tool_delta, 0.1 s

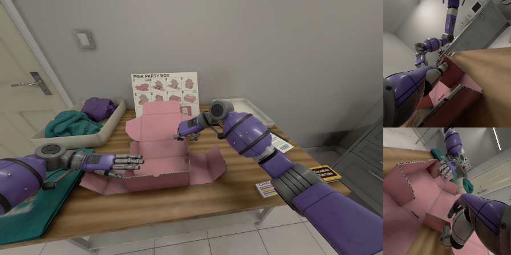R -24 383 433, -12 92 37, -99 -9 -11, 12, tips 17 27 106, 18 66 108, 6 44 74, -10 40 66. L -275 449 307, 39 89 23, -91 41 -1, 30, tips 56 -104 75, 27 -144 96, 4 -153 102, -18 -144 98. Base. Camera 463, 0 59 81, 100 0 0

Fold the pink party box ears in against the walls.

R499500515500500500501t500500500i500500500m499500500r500500500 L502509513495500500485t499500500i501514514m500501501r500500500 B500500500
